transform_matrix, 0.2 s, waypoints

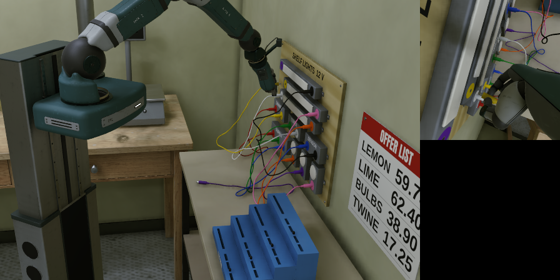R 407 643 325, 6 88 -47, 32 -46 -83, 0, tips 18 35 106, 19 55 108, 7 45 63. Base. Camera 879 -1002 854, -37 83 -41, 91 41 2
matrix: 0.946 0.318 0.055 0.407 0.105 -0.464 0.879 0.643 0.305 -0.826 -0.473 0.325; gripper: 0.000; thumb: 0.018 0.035 0.106; index: 0.019 0.055 0.108; middle: 0.007 0.045 0.063
base: 0.000 0.000 0.000

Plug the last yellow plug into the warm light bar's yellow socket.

matrix: 0.946 0.320 0.053 0.409 0.107 -0.460 0.882 0.644 0.306 -0.828 -0.469 0.325; thumb: 0.021 0.058 0.091; index: 0.025 0.032 0.090
